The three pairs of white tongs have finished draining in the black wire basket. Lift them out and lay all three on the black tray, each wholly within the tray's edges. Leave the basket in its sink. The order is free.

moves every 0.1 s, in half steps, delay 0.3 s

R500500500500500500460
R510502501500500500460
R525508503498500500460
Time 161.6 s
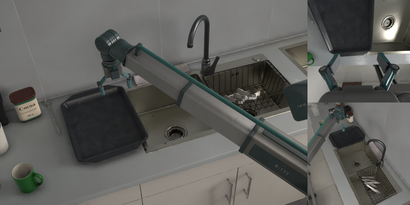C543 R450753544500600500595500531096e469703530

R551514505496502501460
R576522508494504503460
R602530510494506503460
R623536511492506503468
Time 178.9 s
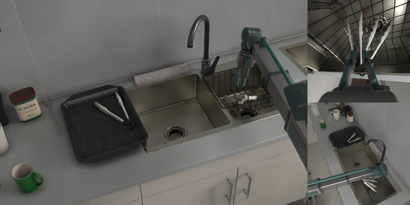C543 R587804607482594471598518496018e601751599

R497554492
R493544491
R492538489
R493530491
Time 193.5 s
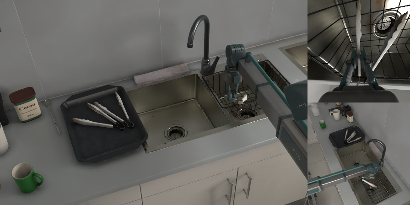C543 R576819596495595469598510515008e584764589

R500486502
R501472504
R501454506502500500500
R501442504506500499500
R500434498512502500500
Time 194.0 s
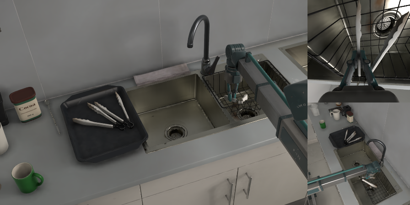C543 R576818596495595469598510515007e584763589

R499434490520502499500
R500438482528502500500
R499442478534500501500
R500446474538500501500
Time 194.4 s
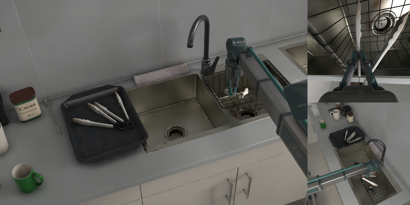C543 R576808596495596473598509515007e585755588

R498448472540500501500
R500448470540502501500
R498448472540502501500
R500452474538502501500
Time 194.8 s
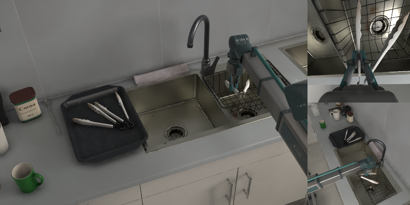C543 R576799593495600492598506516007e585745575

R499458478534502499500
R500470482526502500500
R500478488518500500500
R501488494
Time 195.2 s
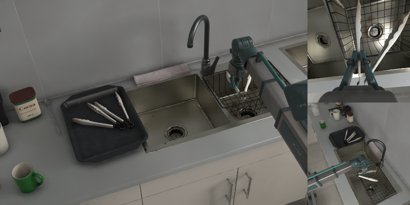C543 R576791588495599515599503516007e586738558

R500494498
hold
hold
R487500494500496500500
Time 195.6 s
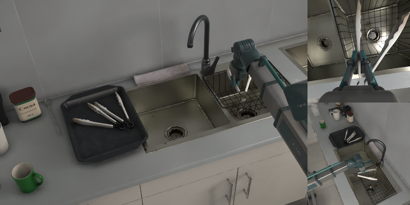C543 R576787586495597525599501516007e586736549

R472500488500488502500
R448502475500478502500
R427502468502468502500
R406502458502460502500
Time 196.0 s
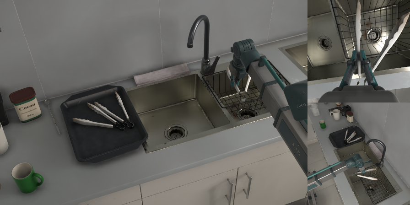C543 R575787586495597525598501517007e586736548

R393502452502454502500
R386502449501450504500
R384502447501448504500
R384502449501448504500
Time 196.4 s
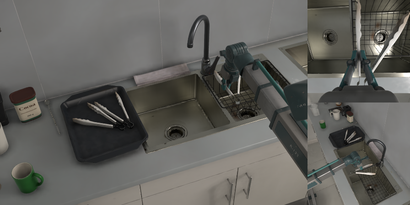C543 R563787580489596524594502535007e579736544

R382502449500450502500
R382502448500450502500
R382502448501450504500
R384502447503448504500
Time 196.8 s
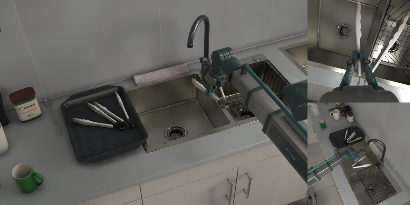C543 R544788572481596520580503560007e567737539

R384502447503448504500
R384502447503448504500
R384502447501450504500
R384502447501450504500
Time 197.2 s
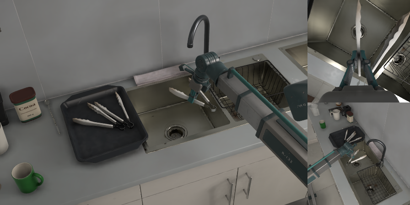C543 R524788563475596515559503581007e553737535

R384502447500450502500
R384502447500448502500
R384502447500448502500
R384504447501448504500
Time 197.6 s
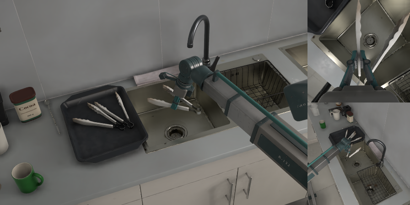C543 R505788555470595508533503594007e539738531

R384504447501450504500
R384504449503450504500
R384502447503450504500
R386502447501450504500
